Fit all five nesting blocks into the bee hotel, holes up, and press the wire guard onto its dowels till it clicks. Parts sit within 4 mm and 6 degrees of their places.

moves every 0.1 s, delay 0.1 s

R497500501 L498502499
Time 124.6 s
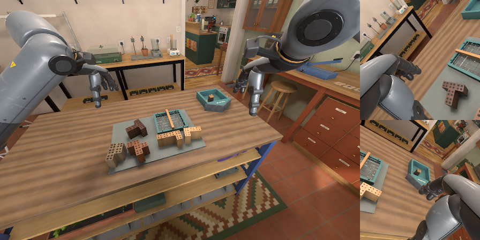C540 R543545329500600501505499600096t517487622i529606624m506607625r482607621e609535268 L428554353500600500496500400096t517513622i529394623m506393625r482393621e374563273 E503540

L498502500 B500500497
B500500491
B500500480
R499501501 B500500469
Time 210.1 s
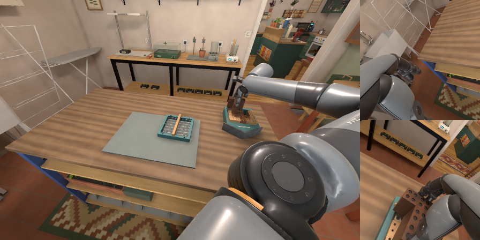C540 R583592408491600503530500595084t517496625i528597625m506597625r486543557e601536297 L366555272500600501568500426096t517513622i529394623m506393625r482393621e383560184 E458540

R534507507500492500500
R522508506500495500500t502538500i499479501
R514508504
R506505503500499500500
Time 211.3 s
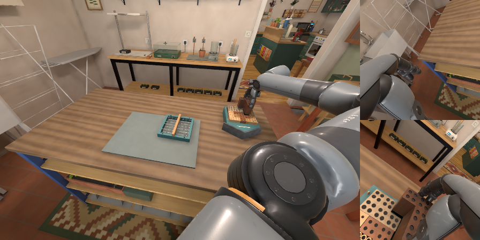C540 R599594411497600502518499598084t516496624i528596625m506596625r486543557e600536299 L366555272500600500568500427096t517513622i529394623m506393625r482393621e383560184 E458540

R498506503499500496500
R500508503
R501507502
hold
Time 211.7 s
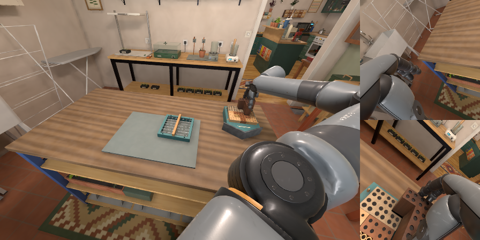C540 R598596411503600501518499598084t516496624i528596625m506596625r486543557e600535300 L366555272500600500568500427096t517513622i529394623m506393625r482393621e383560184 E458540

R501503502
R500503502
R500503502500500501500
R502504502500500504500
R504505502500500506500
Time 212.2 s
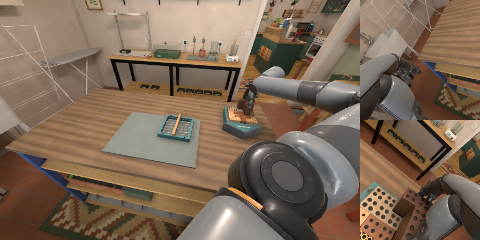C540 R598596411503600501518498598084t516496624i528596625m506596625r486543557e600535300 L366555272500600501568500427096t517513622i529394623m506393625r482393621e383560184 E458540

R506506502501500507500
R505508501501500506500
R503511501500499504500e504499488
R502513501500499502500e503496490
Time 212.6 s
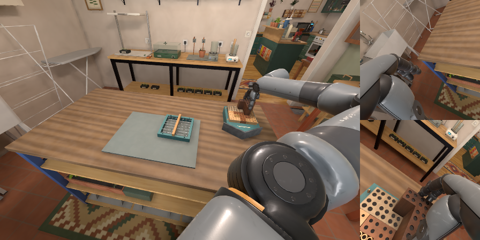C540 R599598411495600503518498598084t516496624i528596625m506596625r486543557e600536300 L366555272500600501568500426096t517513622i529394623m506393625r482393621e383560184 E458540

R502514501e502493492
R501511502
hold
hold
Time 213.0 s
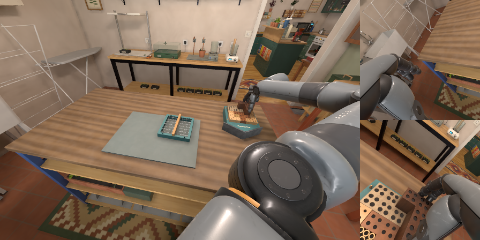C540 R599602410493600503517499599084t516496624i528596625m506596625r486543557e600533301 L366554272500600501568500427096t517513622i529394623m506393625r482393621e383560184 E458540

hold
Rt502537501i499480501
R502503502
R502503501
hold
R502503502
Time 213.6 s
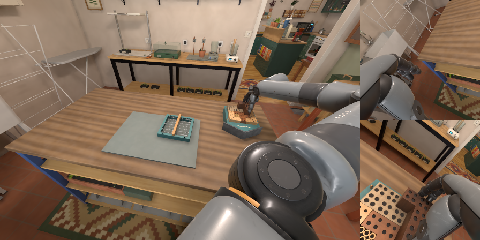C540 R599602410493600503517498599084t516496624i528596625m506596625r486543557e600533300 L366554272500600500568500427096t517513622i529394623m506393625r482393621e383560184 E458540

hold
hold
R501508502499500501500
R501513502499501501500
R502515503499501500500
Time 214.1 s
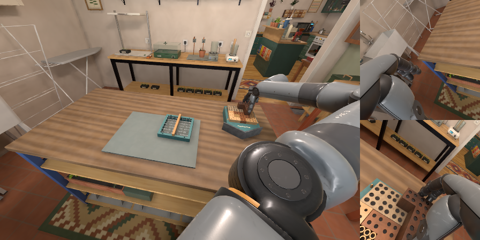C540 R599603410493600502517499598084t516496624i528596625m506596625r486543557e600533301 L366554272500600501568500427096t517513622i529394623m506393625r482393621e383560184 E458540

R502515503499501500500t502528502i499485501m499485499
R502513502t501509502i500495501m500495500
R502509502t500499500i500501500m500501500
R502506502t500499500i500501500
